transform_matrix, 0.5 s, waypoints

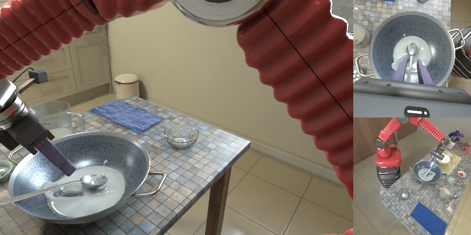R 350 517 915, 27 -31 -91, -77 -64 -1, 32. Camera -137 341 1290, 87 -14 -47, -15 -99 2
matrix: 0.581 -0.769 0.266 0.350 -0.704 -0.639 -0.310 0.517 0.408 -0.007 -0.913 0.915; gripper: 0.032

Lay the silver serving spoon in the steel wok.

matrix: 0.580 -0.770 0.266 0.345 -0.704 -0.638 -0.313 0.523 0.411 -0.005 -0.912 0.967
